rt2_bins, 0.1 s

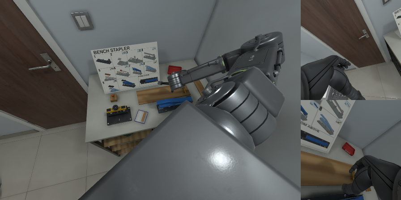R 333 -460 130, -3 -2 -100, 46 -89 1, 21, tips 13 16 105, 13 63 106, 5 37 63, -8 34 55, -18 33 50. L 462 339 447, 0 0 -100, -100 0 0, 81, tips 13 10 103, 18 -89 104, 3 -90 105, -11 -90 102, -24 -88 86. Base. Camera 102 -47 721, 38 -36 -85, -68 -73 0

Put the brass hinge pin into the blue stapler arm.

0 132 126 126 128 128 115 209 127 122 130 127 132 130 128 128 129 128 127 129 128 128 129 128 128 128 128 128 128 0 128 128 128 128 128 128 128 128 128 128 128 128 128 128 128 128 128 128
